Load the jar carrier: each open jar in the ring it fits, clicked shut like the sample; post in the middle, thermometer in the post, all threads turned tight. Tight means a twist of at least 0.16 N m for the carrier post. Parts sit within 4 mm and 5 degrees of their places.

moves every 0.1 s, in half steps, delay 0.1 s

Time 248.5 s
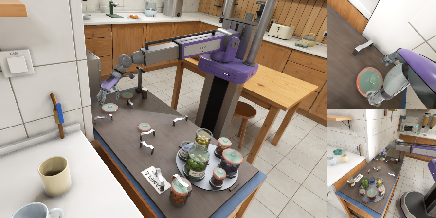C533 R445651493500600500427500431087t515497622i524598621m506599623r492531578l482532570e485596526

Rt500496500i500503499m500504500
Rt500493500i500506498m500506500
Rt500494500
hold
hold
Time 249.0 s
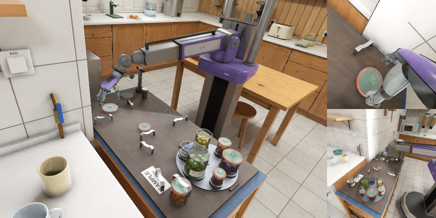C533 R445651493500600500427500431093t515490622i524604619m506604623r492531578l482532570e485596526

Rm500501500
R501506503
R500520504
R500534504
R501544503
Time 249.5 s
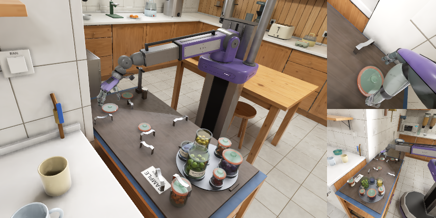C533 R445654493501600500427501431093t515490622i524604619m506605623r492531578l482532570e485598526

R502542501
R502534501
R502518501
hold
